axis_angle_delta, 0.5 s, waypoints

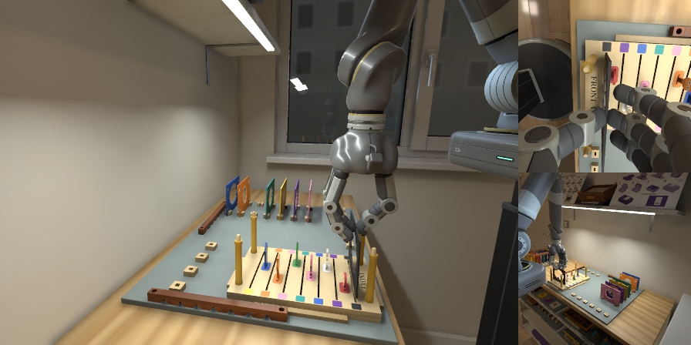R 452 116 154, -1 -4 -100, 97 -24 0, 0, tips 0 -10 174, 30 18 178, 0 11 175, -30 18 178. Base. Camera 652 612 361, -3 -98 -21, -100 3 1

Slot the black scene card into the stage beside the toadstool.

position: -0.4 0.3 -0.8; rotation: -0.71 -0.71 0.00 3.2; thumb: 0.0 1.4 -0.7; index: 0.0 -0.1 -0.1; middle: 0.0 -1.6 -0.7; ring: 0.0 -0.1 -0.1
base: 0.0 0.0 0.0
